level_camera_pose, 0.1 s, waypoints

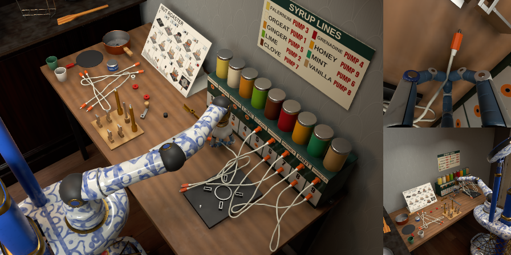R 128 1298 1020, 7 100 3, 79 -8 60, 3, tips 0 -10 133, 9 6 134, -7 5 133. Base. Camera 1324, 0 76 65, 100 0 0
R532824505507600503579492560003t500500500i500500500m500500500 B500500500

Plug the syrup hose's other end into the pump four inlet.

R528826503501600500575500567000t500507495i490494492m509494493
